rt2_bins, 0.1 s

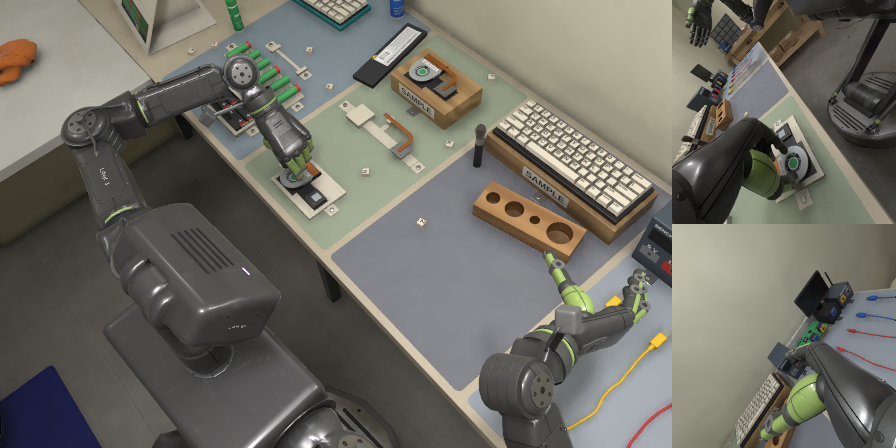R 456 -275 286, 76 60 -24, 56 -80 -24, 96, tips 15 -12 123, 21 106 124, 4 106 125, -13 107 122, -28 104 102. L 385 324 37, 5 -3 -100, 8 100 -2, 17, tips 15 -24 124, 15 -69 125, 6 -43 73, -10 -40 65, -21 -39 59. Base. Camera 3 -397 1067, 29 46 -84, 72 -68 -12

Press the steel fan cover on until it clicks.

0 128 128 128 128 128 128 0 128 128 128 128 128 128 128 128 128 128 128 128 128 128 128 128 128 127 128 130 128 219 128 128 128 128 128 128 128 128 127 128 127 127 128 128 127 128 128 128
